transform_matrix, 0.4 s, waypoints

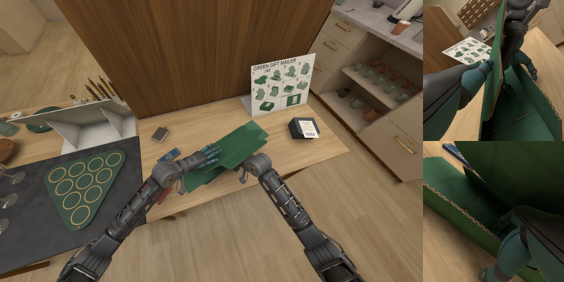R 493 -98 797, 2 1 -100, 75 67 2, 61, tips 15 9 124, 21 85 125, 4 84 125, -13 84 122. L 474 30 857, 22 -27 -94, -60 72 -35, 26, tips 53 -106 73, 27 -144 96, 4 -150 106, -18 -145 97. Base. Head 0 60. Camera 228 0 1504, 50 0 -87, 0 -100 0
right matrix: -0.665 0.746 0.018 0.493 0.747 0.665 0.012 -0.098 -0.003 0.022 -1.000 0.797; gripper: 0.061; thumb: 0.015 0.009 0.124; index: 0.021 0.085 0.125; middle: 0.004 0.084 0.125; ring: -0.013 0.084 0.122
left matrix: -0.771 -0.596 0.224 0.474 -0.637 0.722 -0.272 0.030 0.001 -0.352 -0.936 0.857; gripper: 0.026; thumb: 0.053 -0.106 0.073; index: 0.027 -0.144 0.096; middle: 0.004 -0.150 0.106; ring: -0.018 -0.145 0.097
base: 0.000 0.000 0.000
head: 0.000 1.047

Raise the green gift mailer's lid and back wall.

right matrix: -0.665 0.746 0.018 0.491 0.747 0.665 0.012 -0.099 -0.003 0.022 -1.000 0.796; gripper: 0.060; middle: 0.004 0.081 0.127; ring: -0.013 0.085 0.122
left matrix: -0.774 -0.592 0.223 0.472 -0.633 0.728 -0.264 0.030 -0.006 -0.346 -0.938 0.855; gripper: 0.030; thumb: 0.059 -0.102 0.075; index: 0.026 -0.144 0.097; middle: 0.004 -0.153 0.102
head: -0.002 1.047
